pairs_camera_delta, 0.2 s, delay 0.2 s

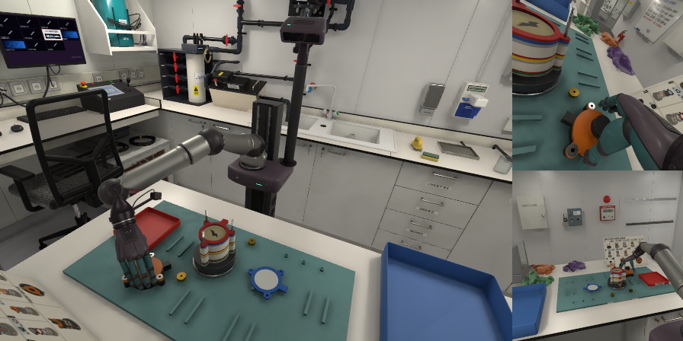R -320 282 724, 2 87 49, 56 40 -73, 96, tips 15 -13 122, 21 106 124, 4 106 126, -12 107 122, -28 103 103. Base. Camera 661, 6 -88 -47

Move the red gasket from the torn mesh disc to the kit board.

position x=+29 y=-104 z=-46 rotation rx=+0.0 ry=-3.8 rz=-1.3 thumb thumb_x=+0 thumb_y=+0 thumb_z=+0 index index_x=+0 index_y=+0 index_z=+0 middle middle_x=+0 middle_y=+0 middle_z=+0 ring ring_x=+0 ring_y=+0 ring_z=+0 little little_x=+0 little_y=+1 little_z=+0 | base forward=+0 left=+0 turn_left=+0.0
